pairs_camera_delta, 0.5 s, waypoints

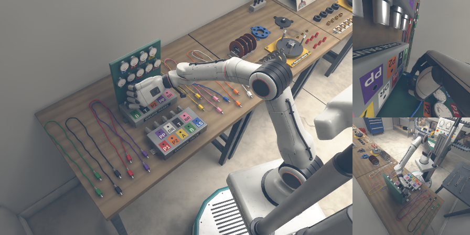R -220 -102 1243, -80 -10 60, -48 70 -53, 0, tips 25 54 154, 26 84 156, 9 64 90, -14 61 80, -31 59 73. Base. Camera 1059, 5 -57 -82

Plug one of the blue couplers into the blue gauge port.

position x=+0 y=+2 z=+3 rotation rx=+1.5 ry=+0.7 rz=+0.2 thumb thumb_x=+2 thumb_y=+14 thumb_z=-8 index index_x=+2 index_y=-14 index_z=-7 middle middle_x=+0 middle_y=+1 middle_z=-4 ring ring_x=-1 ring_y=+1 ring_z=-3 little little_x=+0 little_y=+1 little_z=-2 | base forward=+0 left=+0 turn_left=+0.0
